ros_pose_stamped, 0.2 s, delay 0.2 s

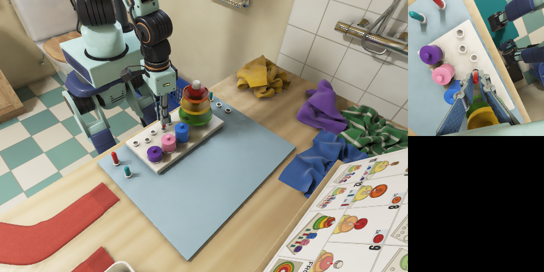R 357 -20 92, -1 0 -100, -97 22 1, 12. Base. Camera 839 -351 634, -46 50 -74, 70 71 4
pose: {position: {x: 0.3566, y: -0.0198, z: 0.0920}, orientation: {x: 0.623, y: -0.782, z: -0.004, w: 0.002}}
gripper: {position: 0.0123}
base: {forward: 0.0000, left: 0.0000, turn_left: 0.000}

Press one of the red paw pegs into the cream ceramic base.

pose: {position: {x: 0.3570, y: -0.0209, z: 0.0733}, orientation: {x: 0.624, y: -0.782, z: -0.004, w: 0.002}}
gripper: {position: 0.0000}
base: {forward: -0.0002, left: -0.0001, turn_left: 0.000}
